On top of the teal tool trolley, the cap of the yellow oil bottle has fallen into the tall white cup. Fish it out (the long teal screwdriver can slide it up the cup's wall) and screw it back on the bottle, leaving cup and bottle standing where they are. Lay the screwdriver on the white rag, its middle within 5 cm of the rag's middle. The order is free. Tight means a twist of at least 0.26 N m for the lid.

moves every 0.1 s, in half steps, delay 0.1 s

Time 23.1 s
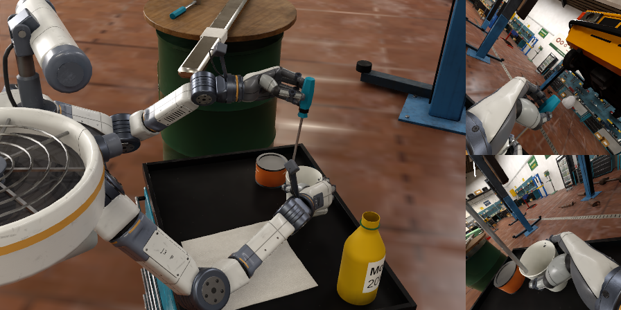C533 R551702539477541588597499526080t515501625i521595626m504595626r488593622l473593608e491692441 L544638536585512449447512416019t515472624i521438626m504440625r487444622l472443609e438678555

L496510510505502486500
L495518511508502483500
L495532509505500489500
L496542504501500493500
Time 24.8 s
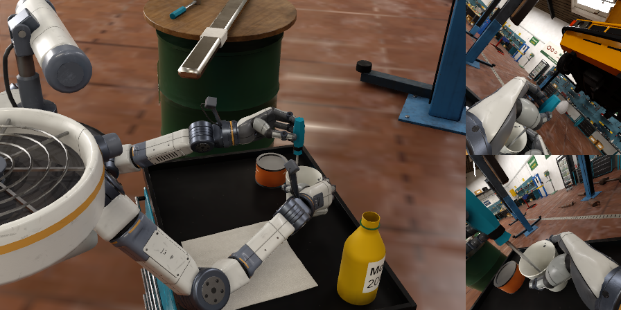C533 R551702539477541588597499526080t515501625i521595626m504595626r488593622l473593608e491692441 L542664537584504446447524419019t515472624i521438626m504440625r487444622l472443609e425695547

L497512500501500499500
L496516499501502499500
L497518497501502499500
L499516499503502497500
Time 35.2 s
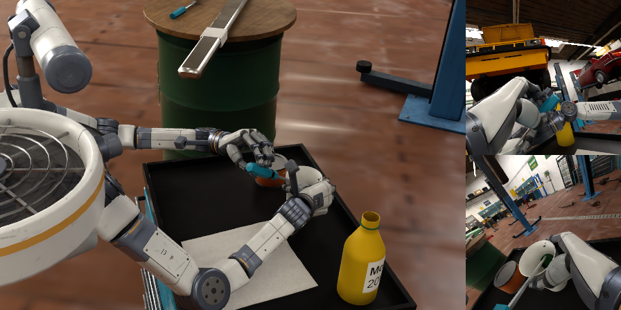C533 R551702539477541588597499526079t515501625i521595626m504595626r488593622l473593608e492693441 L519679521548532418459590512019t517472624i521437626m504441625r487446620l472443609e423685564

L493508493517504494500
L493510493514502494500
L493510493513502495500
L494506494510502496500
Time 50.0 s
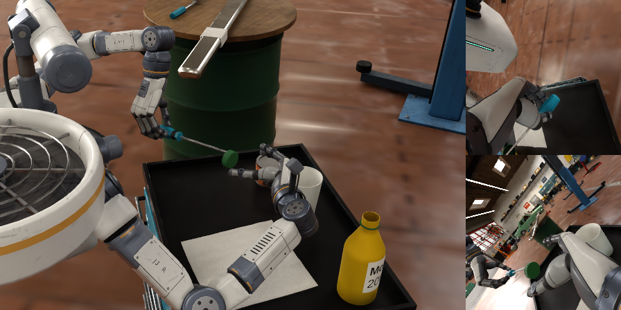C533 R515672518422508562562500579096t515489623i523605624m506606625r490540566l479539560e490691428 L462674556541590512569461561019t515472624i521438626m504440626r487446620l472443609e404638587

R474508495506516506500t500513500i500489500m500488500
R474508498506514506500t500503500m500490500
R477504503503510503500t500502500i500496500m500495500
R482502508t500502500i501500500m500501500
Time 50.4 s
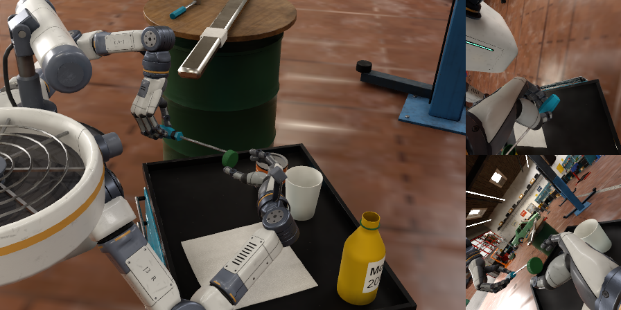C533 R511673518428504569569500572069t515506624i523589626m506590625r490540566l479539560e483694422 L461674556541590512569460561019t515472624i521438626m504440626r487446620l472443609e404638587

R485500510t500508500i500499500m501500500r500501499l500500499
R490500510501500501500t500499500r500501500l501500500
R494500506t500505500i500496500m500495500r500500499l501500499
Rt500497500i500499500m500498500r500500501l500500501
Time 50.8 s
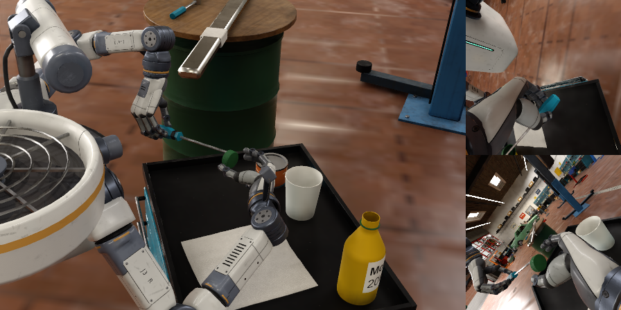C533 R508673520430503571571500570064t515510625i523588626m507589625r490540566l479539559e481695422 L461674556541590512569460561019t515472624i521438626m504440626r487446620l472443609e404638587

Rr500500501
Rr500500501
Rr500500499
R499500501t500504500i500496500m500495500r500500499
R494500506501496501500
R492500512503492503500i500496500m500495500
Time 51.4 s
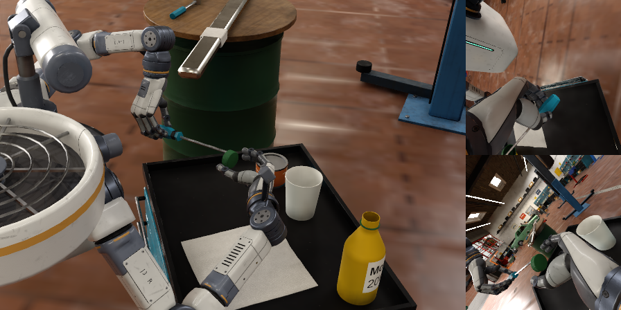C533 R507673520430502571571500570063t515508625i523586626m507586625r490540566l478539560e480696422 L461674556541590512569460561019t515472624i521438626m504440626r487446620l472443609e404638587

Rt500503500i500495500m500495500
R499500501t500504500m500495500
Ri500495500m500495500
Rt500504500i500495500m500495500
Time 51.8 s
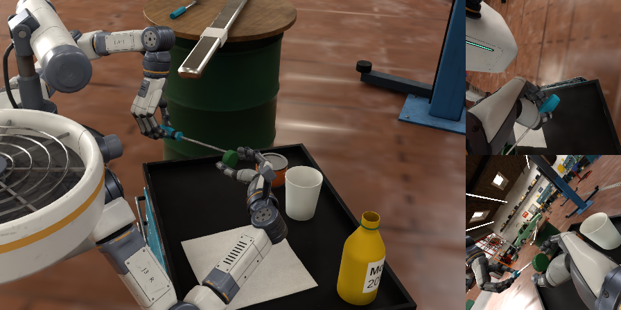C533 R506673522427500568568500573051t515513625i523579626m507579626r490540566l478539560e481696424 L462674556541590512569460561019t515472624i521438626m504440626r487446620l472443609e404638587

Rt500504500i500495500m500495500
Rt500504500i500494500m500495500
Rt500505500i500494500m500495500
Rt500505500i500494500m500495500
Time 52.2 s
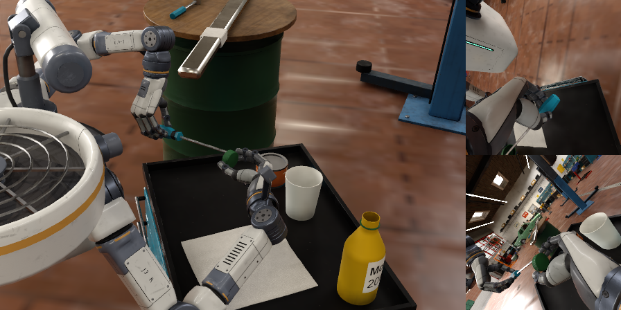C533 R506673521427500568568500573040t515518625i523573626m506572625r490540566l478539560e481696424 L461674556541590512569460561019t515472624i521438626m504440626r487446620l472443609e404638587

Rt500505500i500494500m500494500
Rt500508499i500496499m500496499l501500499
Rt502524494i499490497m499490496r500500498l501500498
Rt504539486i498483494m499484492r500500497l501500497
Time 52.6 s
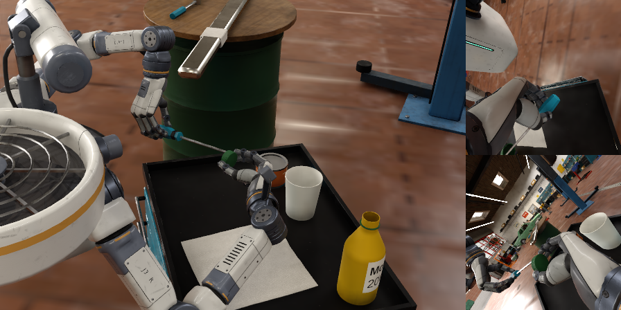C533 R506673521427501568568500573034t515520625i524568626m506568626r490540566l479539560e481696424 L461674556541590512569460561019t515472624i521438626m504440626r487446620l472443609e404638587

Rt504541483i497481493m499482491r500500497
Rt504541483i497478493m499480491r500500497l501500497
Rr500500497
Rr500500497l500500498
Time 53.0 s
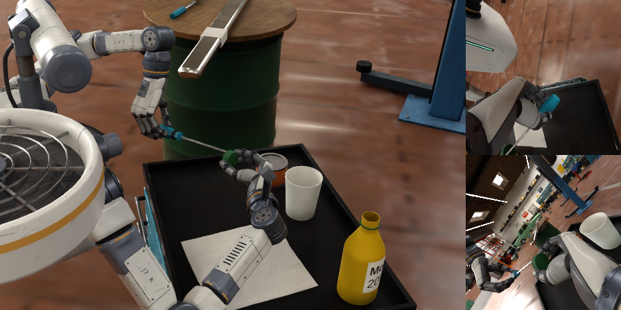C533 R506673521427501568568500573031t516523624i524568625m505568625r490540562l479539556e481696424 L461674556541590512569460561019t515472624i521438626m504440626r487446620l472443609e404638587

Rr500500497l500500498
R501496499
R503494497r500501497l500501498
R511490491
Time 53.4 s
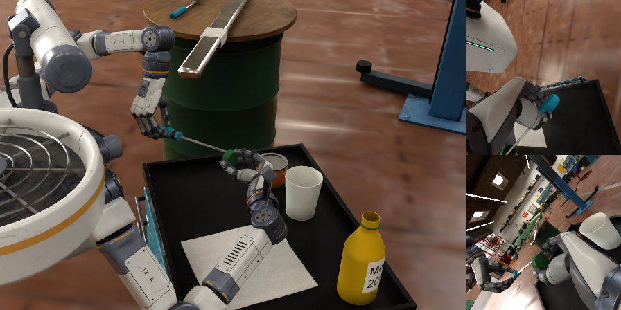C533 R506673521427500569569500573030t516523624i524568626m504568625r490540559l479540554e481696424 L461674556541590512569460561019t515472624i521438626m504440626r487446620l472443609e404638587

R521490484
R529490478497500497500t503540484i497477492r500501499l500501499
R533488474496498493500
R537482472490494482500
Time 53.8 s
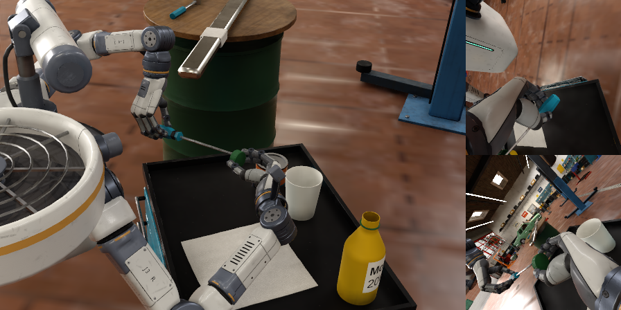C533 R511671517427502568568499573030t516523624i525568626m504568625r490541557l478541552e483694423 L461674556541590512569460561019t515472624i521438626m504440626r487446620l472443609e404638587

R539478474485492472500m501480492r499501499l500501499
R540474475484492468500 L496506504
R538472475484492468500 L490512507
R539472474482492467500 L487520507
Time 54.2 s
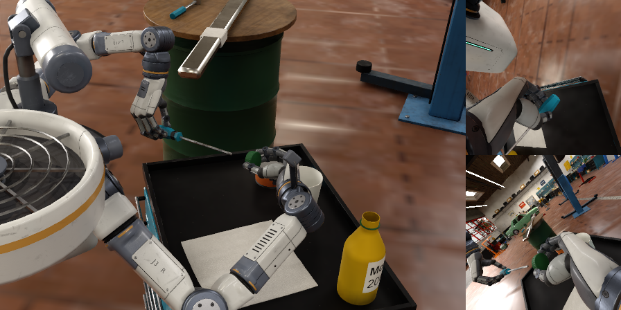C533 R519666511426524563563494577030t515523624i525568626m506568625r490542556l478542551e492686423 L461675556541590513568460561019t515472624i521438626m504440626r487446620l472443609e403638587

R538474475482492467500 L492526503497500503500
R538472475482492467500 L508532477493496507500
R539472474482492467500 L528538450490492510500
R539474474482492467500 L545538427488490513500
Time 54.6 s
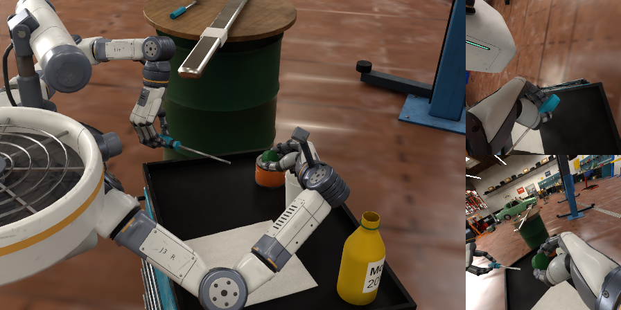C533 R528661506432550553556489582030t515523624i525568626m506568625r490542556l478542551e501676424 L461681553538592510569465564019t515472624i521438626m504440626r487446620l472443609e403641587

R538474475482492467500 L550538418483490515500
R538472475482492467500 L553538415483490515500
R538474475482492467500 L550536418483490515500
R542480471482492467500 L552536417483490515500
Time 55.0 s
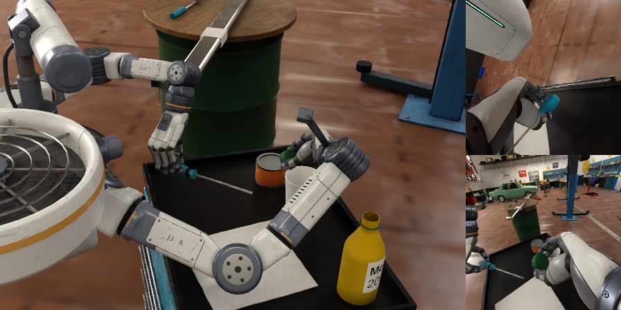C533 R536656500444572542548487587030t515523624i525568626m506568625r490542556l478542551e507665427 L472690536527596503566479572019t515472624i521438626m504440626r487446620l472443609e419646582

R550488465482492467500 L554538414483490515500
R560498457482492467500 L554540414483490515500
R564504453482490467500 L553540415485490513500
R565506452482490467500 L553540415485490513500
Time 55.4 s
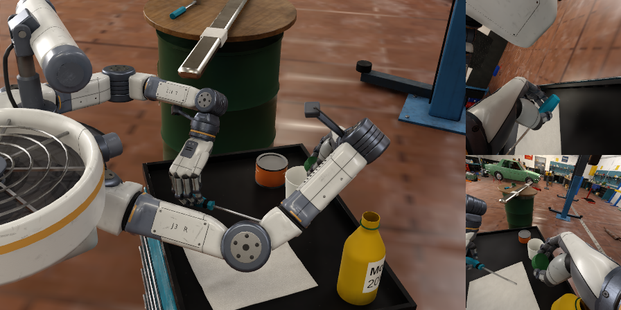C533 R549655491463588528539488591030t515523624i525568626m506568625r490542556l478542551e510655431 L483699517516599493562496578019t515472624i521438626m504440626r487446620l472443609e435652571

R565506452482492467500 L550538421485490513500
R565508452482492467500 L542540435488492510500
R565508452482492467500 L531546453490494507500
R560510455484492468500 L518548475494496503500
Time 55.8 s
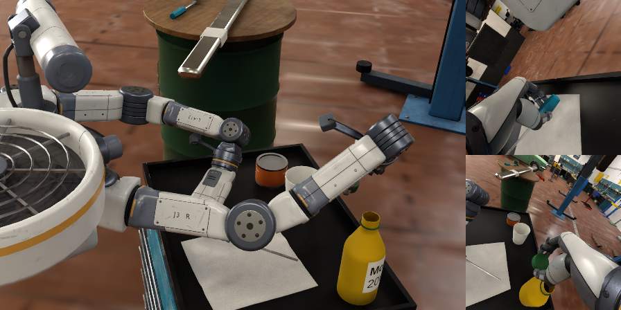C533 R564657480484598514531491595030t515523624i525568626m506568625r490542556l478542551e512647434 L493708501507599485557509582019t515472624i521438626m504440626r487446620l472443609e446659556

R551512460485492472500 L505550491
R533514477490494482500i495477491r500501500 L500542500
R515514490494498492500 L500530500
R506510497 L500518500
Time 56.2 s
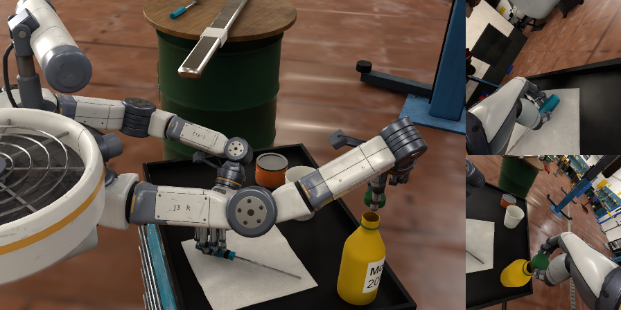C533 R573660473500600505525495597031t515523624i523568626m506568625r490542556l478542551e512641436 L494718499506598483556511582019t515472624i521438626m504440626r487446620l472443609e448664550

L500510500
hold
hold
hold
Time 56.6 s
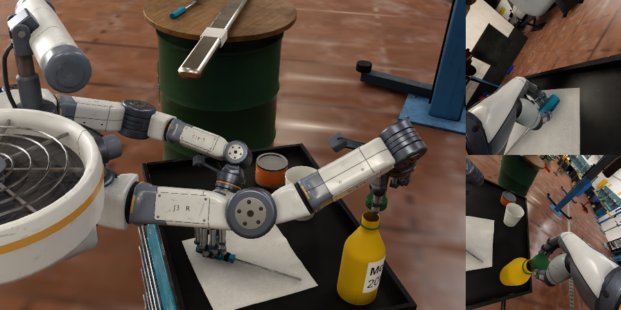C533 R574661473501600505525495597031t515523624i523568625m505568625r490543556l478542551e512642436 L494719499507598482556511582018t515472624i521438626m504440625r487446620l472443609e448665550

hold
R499506499 L500504503t502480494i499516494m500503498r500501500
R496514499 L500502503t501500500i500501500m500501500r500501500
R494522500500500503500 Lt500502500i500498500m500498500r500498500l500498500
R494526500 L499502501t500504500i500496500m500496500r500495500l500495500
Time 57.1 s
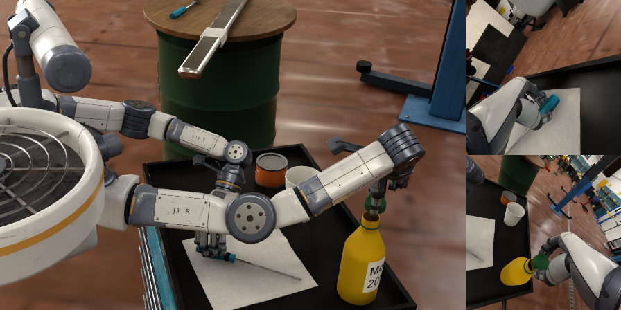C533 R573663472501600504525496597031t515523624i523568625m505568625r490543556l478542551e512644435 L494719499507598482556511582021t515474624i521436627m504439626r487446620l472443609e448665550

R497520500500500503500 Lt500508499i500490499m500490499r500486501l500487500
R500512500 L500500500t500516500i500483499m500481500r500481502l500480500
R500506500 L500492500t500511500i500487499m500485500
L500482500t500505500r500487501l501488499
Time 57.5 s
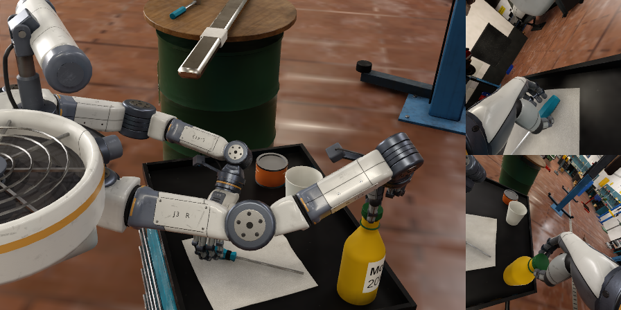C533 R573667472499600504525496597031t515523624i523568625m505568625r490543556l478542551e512646433 L494719499507598483556510582048t515486624i521422626m504424625r487430621l472426610e448665550

L500468500i500499500r500492500
L500458503t500499500
L496452507
L492450514500498500500
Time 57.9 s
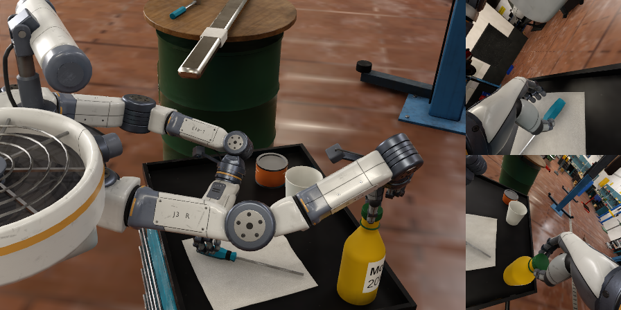C533 R573667472499600504525496597031t515523624i523568625m505568625r490543556l478542551e512647433 L494712499507598483556510583053t515487624i521419625m504420625r487420621l473418609e448662551

Rt502540484i498477492 L480450530500492500500
L466448550500488500500
L456448566500486500500
L454448572501484501500
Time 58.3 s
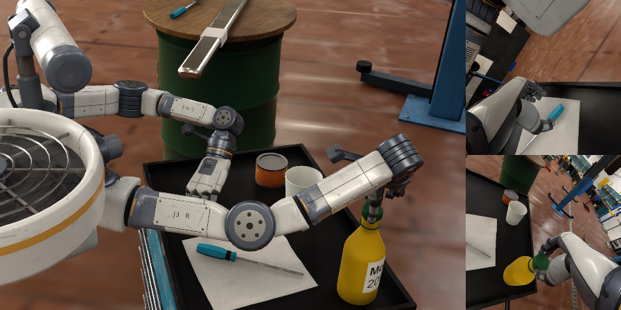C533 R573667472499600505525496597031t514523624i523568626m505568625r490543556l478542551e512647433 L488701507508598484550510586053t515487624i521419626m504420625r487420621l473418609e443657562

L452446573500484503500
L454448569499486501500
L454450569500486500500
L458454565501486501500
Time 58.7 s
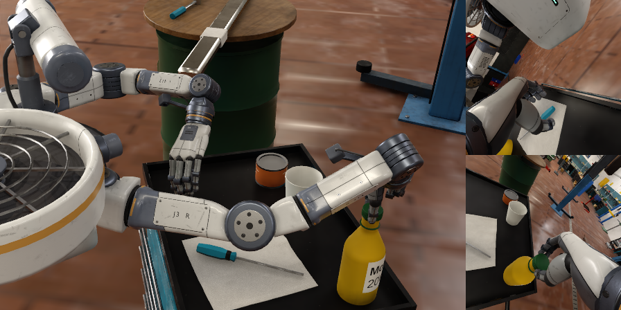C533 R573667472499600505525496597031t514523624i523568626m505568625r490543556l478542551e512647433 L478689523510598484539511591053t515487624i521419626m504420625r487420621l473418609e429652576

L467466549501490501500
L478476532501494501500
L491490516500496503500
Rt505540484 L497496506
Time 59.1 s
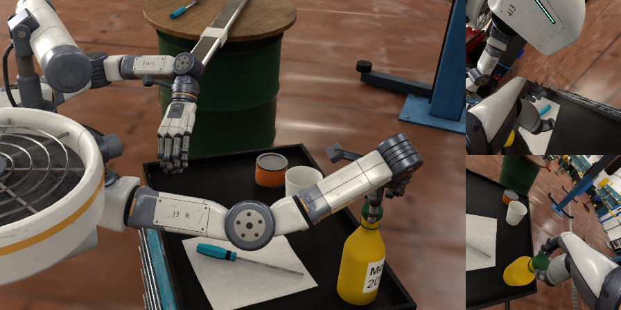C533 R572667472499600505525496597031t514523624i523568626m505568625r490543556l478542551e512647433 L472682532511598486533510594053t515487624i521419626m504420625r487420621l473418609e418649583

L500500500500500500500
hold
hold
hold
R499502499500500503500
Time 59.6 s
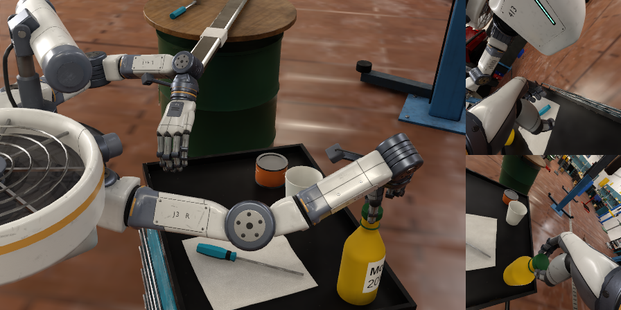C533 R573667472499600504525496597031t514523624i523568626m505568625r490543556l478542551e512647433 L472682533511598486532510594053t515487624i521419626m504420625r487420621l473418609e417649583

R499504499
R500506500
R500506500
R500506500
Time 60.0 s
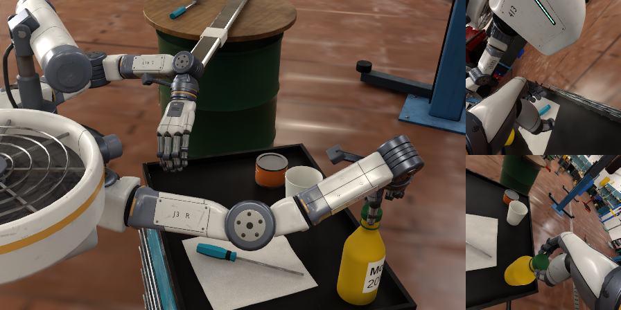C533 R572668472498600504525496597031t514523624i523568626m505568625r490543556l478542551e512647434 L472682533511598486532510594053t515487624i521419626m504420625r487420621l473418609e417649583

R500506500
R500508500
hold
hold
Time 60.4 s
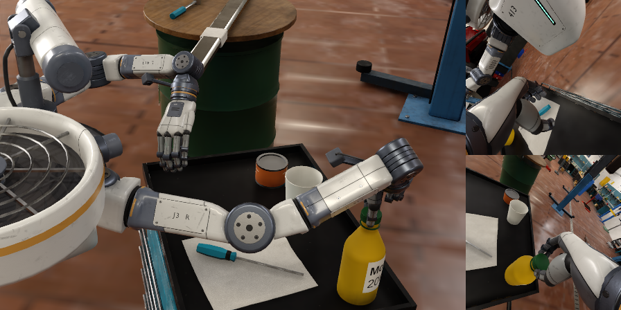C533 R572670472498600504525496597031t514523624i523568626m505568625r490543556l478542551e512648433 L472682533511598486532510594053t515487624i521419626m504420625r487420621l473418609e417649583

hold
R500508500
R500518500
R500518500
R500518500499502501500
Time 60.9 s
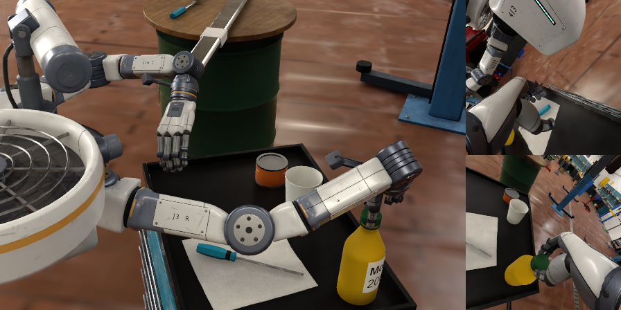C533 R572671472498600505525496597031t514523624i523568625m505568625r490543556l478542551e512649433 L472682532511598486532510594053t515487624i521419626m504420625r487420621l473418609e417649583

R500518500499514501500
R500518500499530501500e486526462
R500518500499538501500e485524458
R500518500499538501500
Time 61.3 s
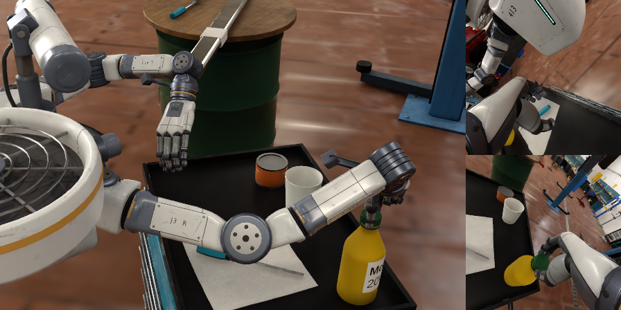C533 R572671472500600506536495593031t513522624i523568625m505568625r490543556l478542551e510651428 L471682532511598486532510594053t515487624i521419626m504420625r487420621l473418609e417649583

R501520501499538501500t507540483
R501520501500538503500
R500520500500538503500
R500520500499538501500
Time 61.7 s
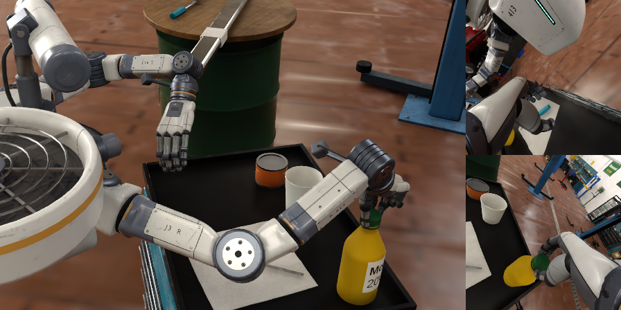C533 R573671472501600506561494579031t514522624i523568625m505568625r490543556l478542551e508654422 L471682532511598486532510594053t515487624i521419626m504420625r487420621l473418609e417649583

R499520501497538503500 L503500500
R499520501497540503500
R501520501500540503500
R501520501500538503500
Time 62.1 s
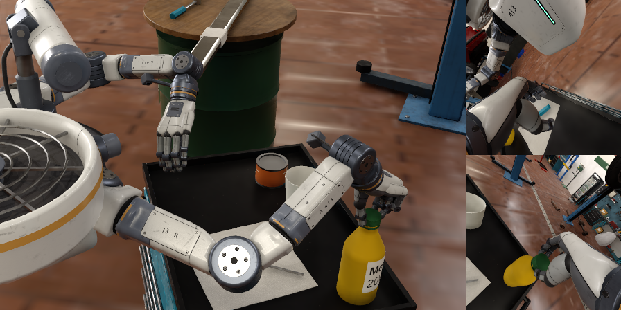C533 R573671472503600505581495559031t514522624i523568625m505568625r490543556l478542551e506655419 L471682532511598486532510594053t515487624i521419626m504420625r487420621l473418609e417649583

R500520500499538501500
R500518503499538501500
R500518503500540503500
R500518503500538503500
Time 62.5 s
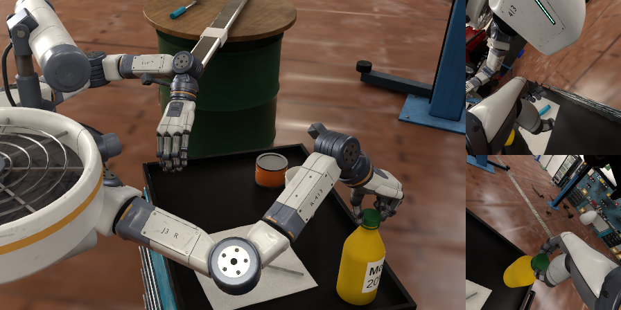C533 R573671472504600505594494534031t514522624i523568625m505568625r490543556l478542551e506656419 L471682532511598486532510594053t515487624i521419626m504420625r487420621l473418609e417649583

R500518503499538501500
R501518501499536501500
R500518503499524501500
hold
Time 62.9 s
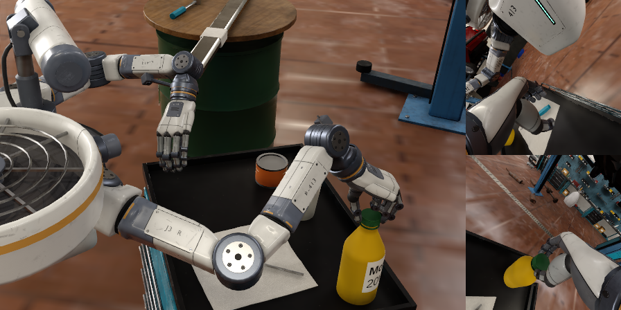C533 R573671472505600504600495506031t514522624i523568625m505568625r490543556l478542551e507657423 L471682532511598486532510594053t515487624i521419626m504420625r487420621l473418609e417649583

hold
R501518501497516503500
R501516501499532501500
R500516503499538501500e509500525
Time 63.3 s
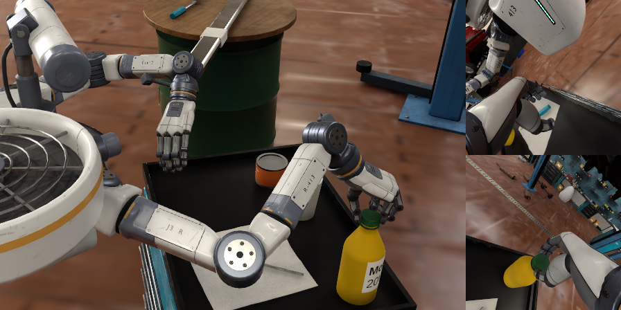C533 R573671472505600504600495498031t514522624i523568625m505568625r490543556l478542551e508657424 L471682532511598486532510594053t515487624i521419626m504420625r487420621l473418609e417649583

R500516503500540503500e508498524
R501516501500540503500t506540484i497476491
R501516501499540501500
R501514501500540500500
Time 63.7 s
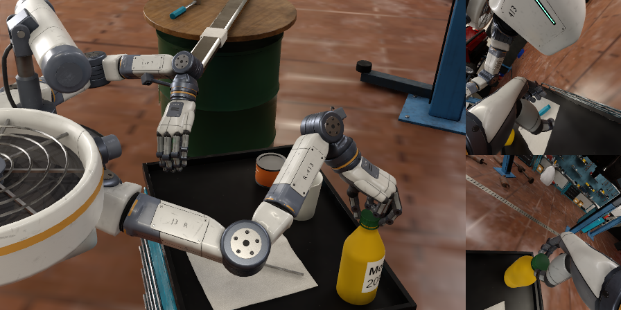C533 R573671472505600503595496470031t514522624i523568625m505568625r490543556l478542551e510656430 L471682532511598486532510594053t515487624i521419626m504420625r487420621l473418609e417649583

R501514501500540500500
R501514501499540501500
R501514501499540501500
R501514501497538500500e506484531
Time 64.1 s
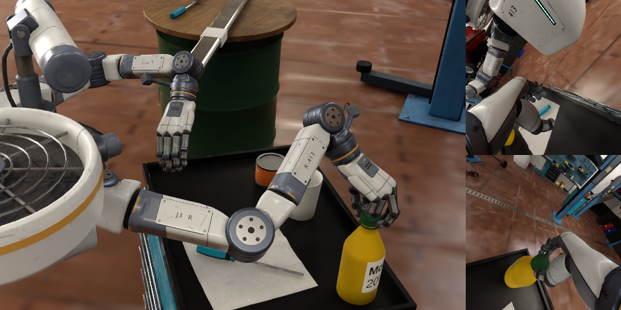C533 R573672472506600501582496443031t515522624i523568625m505568625r490543556l478542551e512655438 L471682532511598486532510594053t515487624i521419626m504420625r487420621l473418609e417649583

R501514501497538500500e508460518
R500514500500540500500e507446513
R501514499500540500500e505448515
R503514497500540500500e502454527 Le500500500
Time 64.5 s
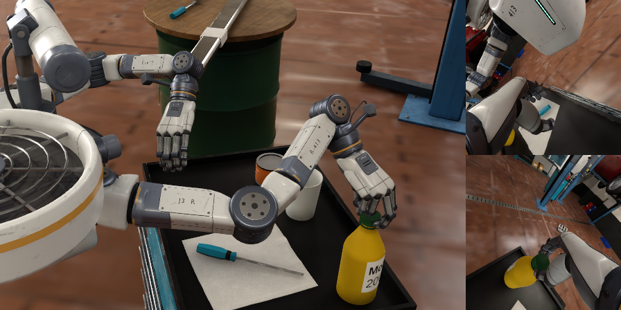C533 R573672472506600499563496423031t515522624i523568625m505568625r490543556l478542551e513647443 L471682532511598486532510594053t515487624i521419626m504420625r487420621l473418609e417649583

R503514497499538501500e501462537
R503514497499540501500e497466541
R503512497500538500500e495476543
R503512497500524500500e498492531
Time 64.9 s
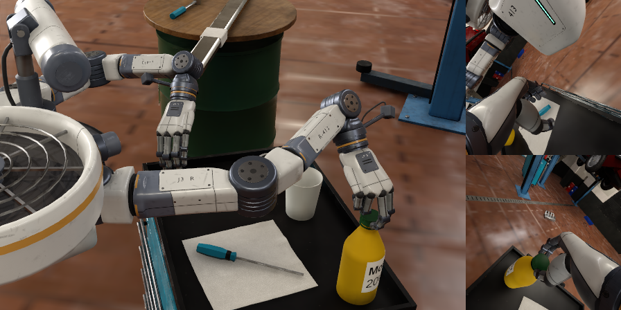C533 R572672472505600498538496408031t515522624i523568625m505568625r490543556l478542551e513638450 L471682532511598486532510594053t515487624i521419626m504420625r487420621l473418609e417648583

hold
hold
hold
R501506499
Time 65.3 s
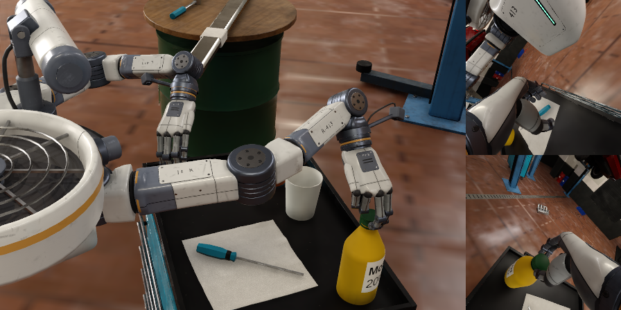C533 R572672472505600498529497404031t515522624i523568625m505567625r490543556l478542551e512636454 L471682532511598486532510594053t515487624i521419626m504420625r487420621l473418609e417649583

R501500499
hold
R501500499
hold
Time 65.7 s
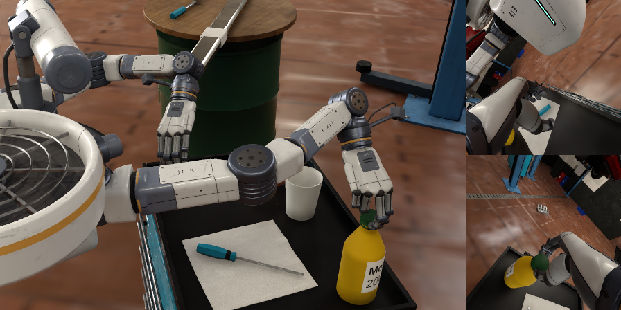C533 R572672472504600498529497404031t516522624i523568625m505567625r490543556l478542551e512636454 L472682532511598486532510594053t515487624i521419626m504420625r487420621l473418609e417649583

Rt502541484
Rt501532490i498482494m500486494
Rt500511498i499494499m501495499
Rt500499500i500501500m500501500
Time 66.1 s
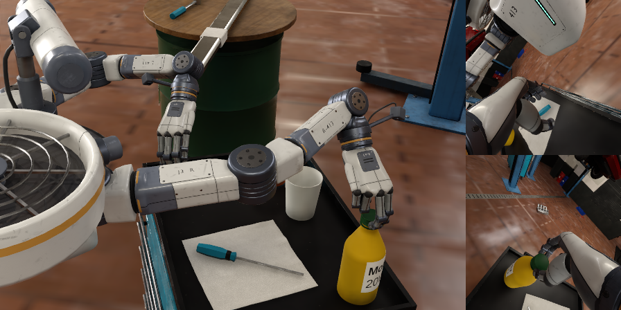C533 R573672472504600498528497404031t517522624i522568625m505567625r490543556l478542551e512636454 L472682532511598486532510594053t515487624i521419626m504420625r487420621l473418609e417649583

Rt500497500i500503500m500503500
Rt500496500i500505500m500505500
Rt499492500i500511500m500512500r500498504l501498503
Rt499494500i501508500m501509500r500499504l501497504
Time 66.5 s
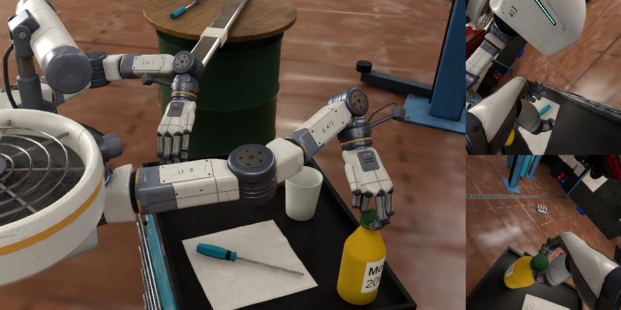C533 R573672472504600497528496404038t517518625i522571626m505570625r490543556l478542551e512636454 L472682532511598486532510594053t515487624i521419626m504420625r487420621l473418609e417649583

Rt499498500r500498507l500499503
Rt499502500i501500500l500499502
Rr500499505l500500502
R500500500500496500500r500500502
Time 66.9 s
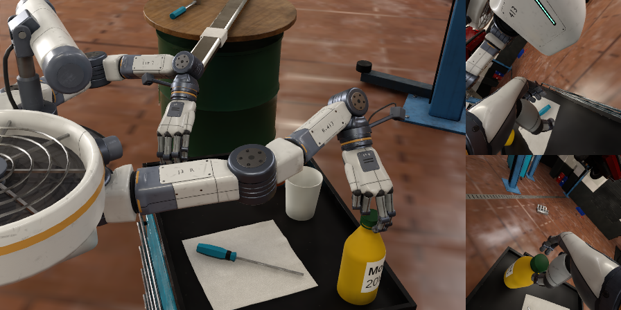C533 R573672472504600497528496404051t516513625i524579626m506579625r490540563l478540555e512636454 L472682532511598486532510594053t515487624i521419626m504420625r487420621l473418609e417649583

R500500500500468500500r500500502l500500502e503496453
R500502500499440501500
R499502499499424501500l501500502
R499500501500418503500
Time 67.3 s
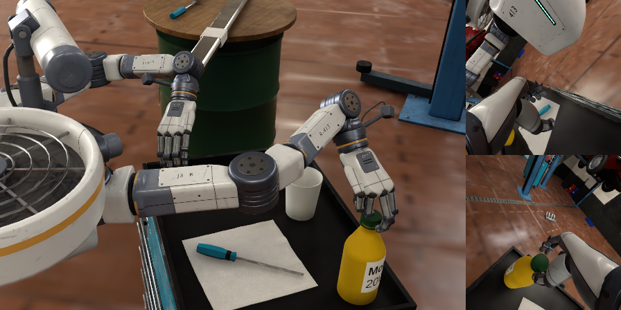C533 R573672472505600498550496413050t515515625i524579626m506579625r490540566l478539557e513636445 L472682533511598485532510594053t515487624i521419626m504420625r487420621l473418609e417649583

R499500501500416503500
R499500501500414503500l500500501
R500500500500414503500e474504423
R500500500500414503500
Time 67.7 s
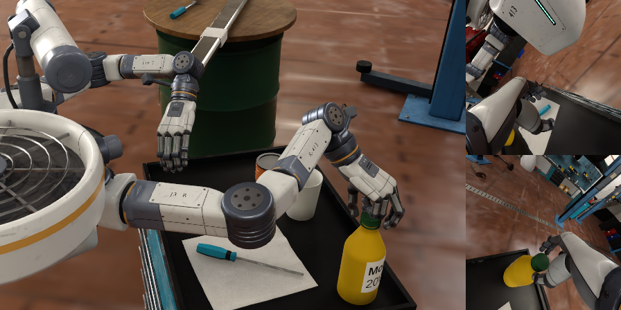C533 R573671472505600501591496460050t515515625i524579626m506579625r490540566l479540559e510638426 L472682532511598485532510594053t515487624i521419626m504420625r487420621l473418609e417649583

R497500500500412503500
R497502500501414501500
R500502500500414500500
R501500499499414501500
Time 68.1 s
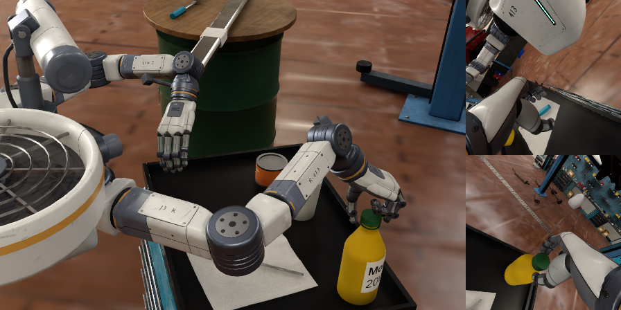C533 R572671472503600504597496522050t515515625i524579626m506579625r490540566l478540559e505639414 L472682532511598485532510594053t515487624i521419626m504420625r487420621l473418609e417649583

R501500499500414503500
R501500499501414501500
R500500500500418500500
R500500500497420500500
